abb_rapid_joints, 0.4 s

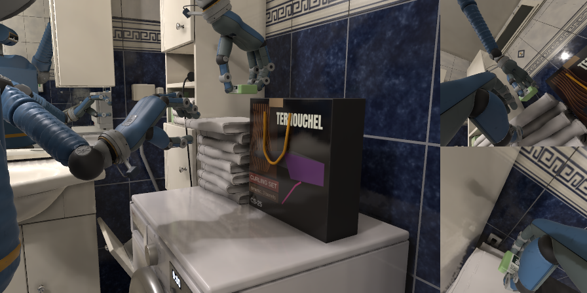R joints 145 -10 -14 92 -18 -29 57, 771 -407 1192, 0 0 -100, 70 -72 0, 53, tips 26 34 198, 37 113 200, 7 112 200, -22 114 193. L joints 72 -2 64 95 -46 91 -67, 630 -286 1070, 88 -40 -25, -23 10 -97, 49, tips 26 -38 198, 37 -112 199, 7 -112 199, -22 -112 194. Torso joints 328. Camera -277 -683 1161, 94 31 -15, 31 -95 0
T_ROB_R: MoveAbsJ [145.2,-10.2,-14.3,91.7,-18.0,-28.9,57.4], vmax, fine, tool0;
T_ROB_R: g_MoveTo 53.1;
T_ROB_R: Set_thumb [26.4,33.7,197.7];
T_ROB_R: Set_index [37.2,112.9,199.5];
T_ROB_R: Set_middle [6.6,112.5,199.8];
T_ROB_R: Set_ring [-21.8,113.7,193.5];
T_ROB_L: MoveAbsJ [71.7,-2.3,64.1,95.4,-46.0,91.4,-66.6], vmax, fine, tool0;
T_ROB_L: g_MoveTo 48.6;
T_ROB_L: Set_thumb [26.1,-37.6,197.6];
T_ROB_L: Set_index [36.7,-111.7,199.4];
T_ROB_L: Set_middle [7.1,-112.5,199.4];
T_ROB_L: Set_ring [-21.8,-112.4,193.6];
Set_torso [328.5];

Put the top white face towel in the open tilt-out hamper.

T_ROB_R: MoveAbsJ [145.3,-9.0,-13.5,88.0,-18.2,-32.3,56.4], vmax, fine, tool0;
T_ROB_R: g_MoveTo 38.6;
T_ROB_R: Set_thumb [26.8,46.2,195.8];
T_ROB_R: Set_index [37.1,106.1,198.3];
T_ROB_R: Set_middle [6.8,107.4,198.5];
T_ROB_R: Set_ring [-21.9,114.6,193.6];
T_ROB_L: MoveAbsJ [72.0,-6.5,66.3,84.7,-43.9,84.4,-63.1], vmax, fine, tool0;
T_ROB_L: Set_thumb [26.0,-37.6,197.6];
T_ROB_L: Set_ring [-21.8,-112.4,193.7];
Set_torso [327.2];
